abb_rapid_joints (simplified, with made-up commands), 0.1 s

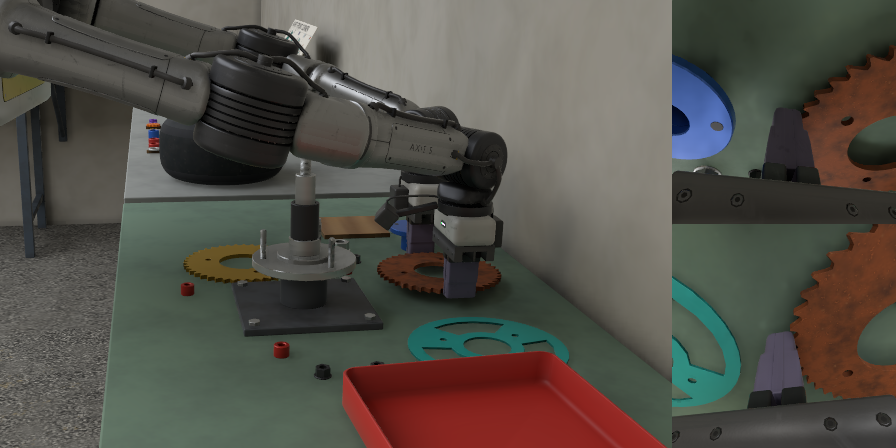R joints 74 16 -91 53 81 -77 31, 661 -133 27, 0 0 -100, -12 99 0, 0. L joints 74 9 -91 54 79 -78 54, 638 50 26, 0 0 -100, 14 -99 0, 0. Torso joints 371. Base. Camera 419 -1238 418, 7 96 -27, 100 -6 3
T_ROB_R: MoveAbsJ [74.4,15.7,-90.9,52.8,81.1,-76.9,31.4], v10, fine, tool0;
T_ROB_R: g_MoveTo 0.0;
T_ROB_L: MoveAbsJ [73.6,8.7,-90.6,54.0,78.9,-78.0,54.3], v10, fine, tool0;
T_ROB_L: g_MoveTo 0.0;
Set_torso [370.7];
Set_base [0.0,0.0,0.0];

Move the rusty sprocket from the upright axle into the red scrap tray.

T_ROB_R: MoveAbsJ [73.5,14.8,-90.4,51.9,81.3,-75.7,30.4], v100, fine, tool0;
T_ROB_R: g_MoveTo 0.1;
T_ROB_L: MoveAbsJ [72.9,7.8,-90.1,52.8,78.8,-76.6,53.4], v80, fine, tool0;
Set_base [0.0,0.2,0.0];
